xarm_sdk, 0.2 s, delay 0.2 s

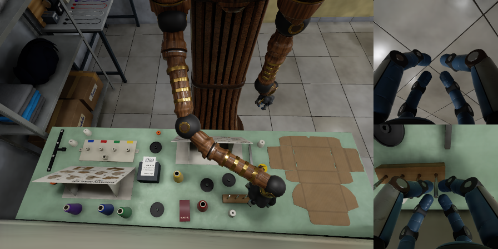R 683 182 885, 0 0 -100, 70 72 0, 20, tips 0 -20 178, 20 0 179, 0 20 179, -20 0 179. L -178 442 425, 0 0 -100, 0 -100 0, 30, tips 0 24 178, 25 0 179, 0 -25 179, -25 0 179. Base. Camera 845 -108 1975, -46 -7 -89, -6 100 -5
right.set_servo_cartesian([683.3, 181.6, 884.9, -179.9, 0.2, 135.7])
right.set_gripper_position(87)
right.move_thumb(0.0, -19.7, 178.4)
right.move_index(19.8, -0.3, 178.9)
right.move_middle(0.0, 20.0, 179.0)
right.move_ring(-19.8, -0.3, 178.9)
left.set_servo_cartesian([-177.7, 442.4, 424.9, 179.9, 0.1, 0.0])
left.set_gripper_position(128)
left.move_thumb(0.0, 24.4, 178.4)
left.move_index(24.6, 0.0, 178.7)
left.move_middle(0.0, -24.7, 178.8)
left.move_ring(-24.5, -0.1, 178.7)
base.move(0.0, 0.0, 0.0)

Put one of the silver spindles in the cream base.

right.set_servo_cartesian([682.8, 182.0, 882.3, -180.0, 0.3, 135.7])
right.set_gripper_position(85)
right.move_thumb(0.0, -18.6, 178.9)
right.move_index(18.4, -0.3, 178.9)
right.move_middle(0.0, 18.6, 179.0)
right.move_ring(-18.4, -0.3, 178.9)
left.set_servo_cartesian([-177.7, 442.3, 424.7, 179.9, 0.0, 0.0])
left.set_gripper_position(131)
left.move_thumb(0.0, 25.3, 178.3)
left.move_ring(-24.6, -0.1, 178.7)
base.move(0.0, -0.1, 0.0)
